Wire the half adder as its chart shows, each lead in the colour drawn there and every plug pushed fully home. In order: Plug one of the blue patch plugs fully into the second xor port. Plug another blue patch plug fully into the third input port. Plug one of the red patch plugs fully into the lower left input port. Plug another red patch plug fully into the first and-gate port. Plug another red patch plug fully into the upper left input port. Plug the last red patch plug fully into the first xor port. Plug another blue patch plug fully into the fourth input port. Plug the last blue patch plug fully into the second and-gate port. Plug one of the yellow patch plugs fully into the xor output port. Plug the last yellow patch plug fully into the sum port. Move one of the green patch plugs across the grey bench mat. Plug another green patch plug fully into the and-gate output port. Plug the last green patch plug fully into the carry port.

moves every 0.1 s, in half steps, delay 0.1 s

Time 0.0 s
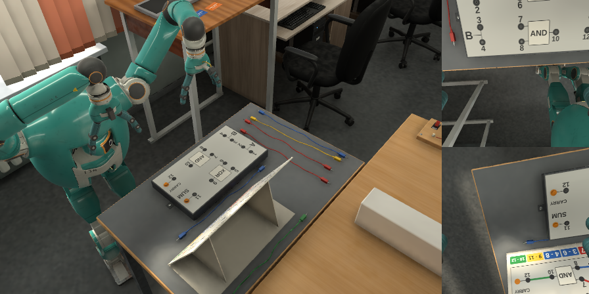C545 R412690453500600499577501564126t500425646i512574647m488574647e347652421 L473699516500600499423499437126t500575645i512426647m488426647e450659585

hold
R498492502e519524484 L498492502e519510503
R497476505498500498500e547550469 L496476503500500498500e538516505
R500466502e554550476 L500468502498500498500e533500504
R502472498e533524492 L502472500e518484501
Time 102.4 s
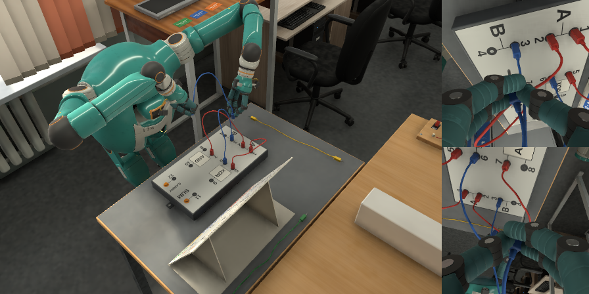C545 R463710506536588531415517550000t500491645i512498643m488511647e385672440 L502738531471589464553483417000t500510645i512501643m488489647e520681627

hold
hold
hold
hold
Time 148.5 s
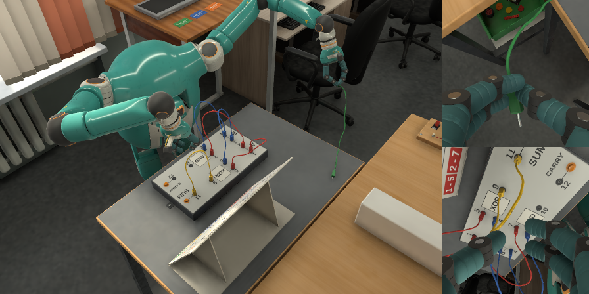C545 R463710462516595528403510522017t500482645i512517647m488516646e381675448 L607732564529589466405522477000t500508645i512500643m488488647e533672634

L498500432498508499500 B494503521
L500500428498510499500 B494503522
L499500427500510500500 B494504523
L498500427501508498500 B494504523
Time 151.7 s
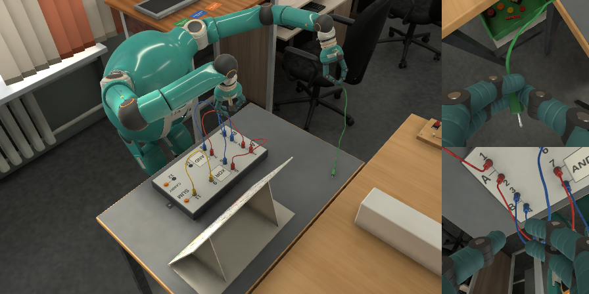C545 R498710506504595532402510482017t500482645i512517647m488516646e428675460 L606732564530589465405523476000t500509645i512500643m488488647e542694642

hold
hold
L474506494503500500500
L445510487505498504500
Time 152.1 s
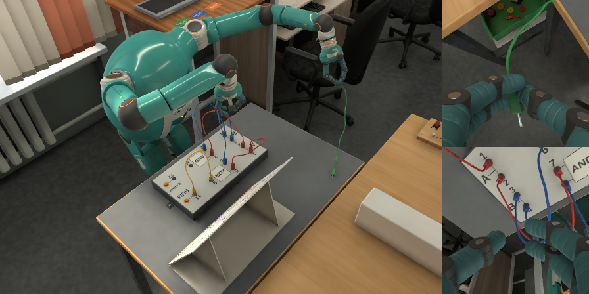C545 R498710506504595532402510482017t500482645i512517647m488516646e428675460 L606732565530589465405523476000t500509645i512500643m488488647e541694642

L423514483506496505500
L409518478509496506500
L406520478510498508500
L405518476509498509500m500517492
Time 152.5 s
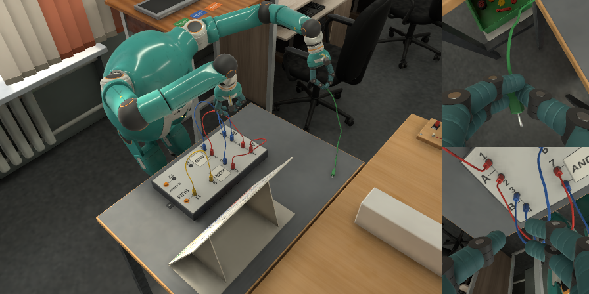C545 R498710506504595532402510482017t500482645i512517647m488516646e428675460 L590735561528591470405521475000t500509645i512500643m488488647e541693645

L405520479507496507500t500488495i500504499m500520491
L405520479507496507500t500485493i500506497m500522489
L406522478509498509500t500486494i500505498m500521490
L406524478509498509500t500485492i500504497m500521489
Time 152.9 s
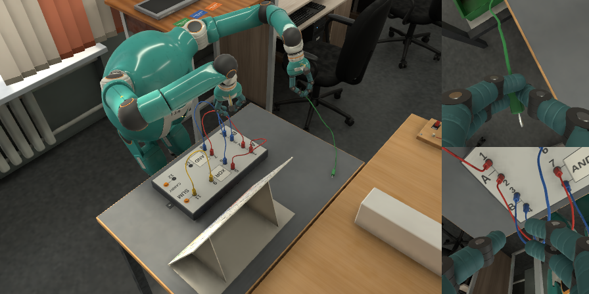C545 R498710506504595532402510482017t500482645i512517647m488516646e428675460 L569739556524594476405518474000t500509645i512501643m488489647e541693644

L407528479507496507500t500486493i500503498m500521490
L410532483509496506500t500491496i500499500m500517492e506502464
L412540486507498507500
L419550488507498507500
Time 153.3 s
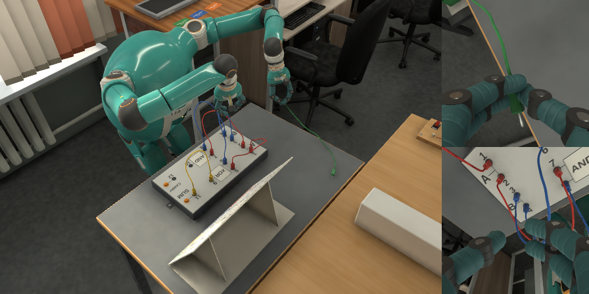C545 R498710506504595532402510482017t500482645i512517647m488516646e428675460 L548745552520597483405515473000t500509645i512501642m488489646e542694637

L441570500i500501500
L464584511
L479580515
L486568515
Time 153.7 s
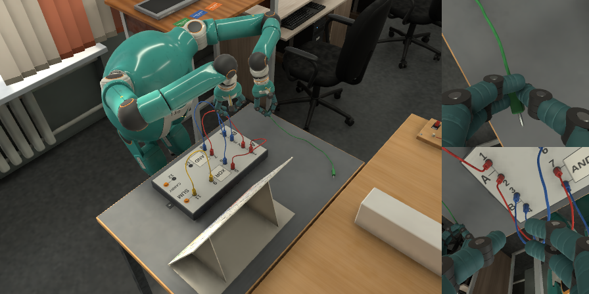C545 R498710506504595532402510482017t500482645i512517647m488516646e428675460 L534760552517598487405513472000t500509645i512501643m488489646e544700633

L491554511
L493538507501500502500
L497520502
hold
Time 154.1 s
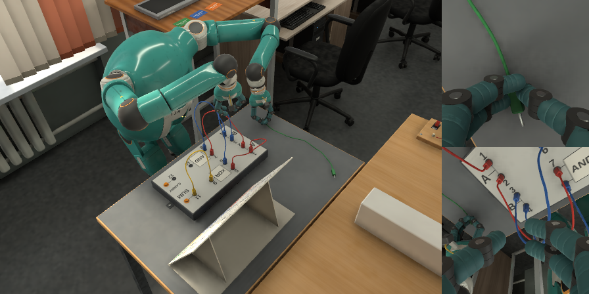C545 R498710506504595532402510482017t500482645i512517647m488516646e428675460 L532772555516598487405512472000t500509645i512501643m488489646e543707634

Lt500488495i500502499m500517492
Lt500485493i500504498m500519491
Lt500488494m500516493
Lt500496498i500501499m500506498
